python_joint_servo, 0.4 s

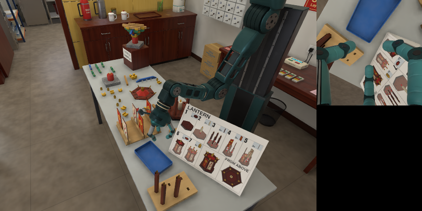R joints 16 19 93 11 -76 164, 531 -107 222, -3 1 -100, -100 -2 3, 56, tips 0 -36 152, 31 18 152, -31 18 153. Torso joints 842. Base. Camera 963 339 896, -53 -57 -62, -74 67 2
arm.servo_j([0.280, 0.339, 1.628, 0.199, -1.324, 2.867])
arm.gripper.move(0.056)
arm.move_thumb(0.000, -0.036, 0.152)
arm.move_index(0.031, 0.018, 0.152)
arm.move_middle(-0.031, 0.018, 0.153)
torso.move(0.842)
base.move(0.000, 0.000, 0.000)

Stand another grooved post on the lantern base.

arm.servo_j([0.083, 0.569, 1.225, 0.207, -1.130, 2.836])
arm.gripper.move(0.055)
arm.move_middle(-0.031, 0.018, 0.152)
